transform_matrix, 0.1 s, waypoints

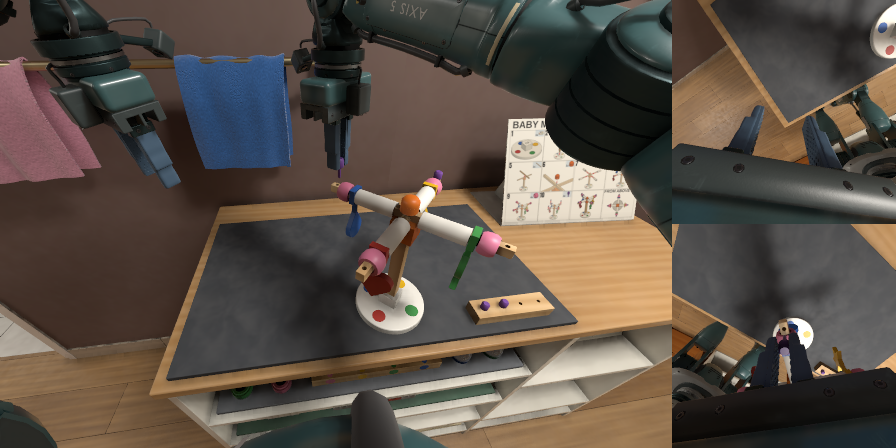R 508 54 1142, -1 0 -100, 88 -47 -1, 13. L 402 291 1160, 8 -4 -100, -50 -87 -1, 48. Base. Head 7 39. Camera 114 11 1323, 77 9 -63, 12 -99 0
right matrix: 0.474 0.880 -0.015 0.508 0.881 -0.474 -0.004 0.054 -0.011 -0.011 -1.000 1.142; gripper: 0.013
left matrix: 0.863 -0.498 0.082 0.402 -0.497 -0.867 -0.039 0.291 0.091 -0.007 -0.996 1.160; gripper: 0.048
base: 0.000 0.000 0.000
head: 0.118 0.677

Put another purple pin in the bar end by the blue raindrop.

right matrix: 0.473 0.881 -0.011 0.509 0.881 -0.473 0.001 0.057 -0.004 -0.011 -1.000 1.140; gripper: 0.000
left matrix: 0.866 -0.494 0.076 0.403 -0.493 -0.870 -0.036 0.290 0.084 -0.006 -0.996 1.160
head: 0.116 0.677
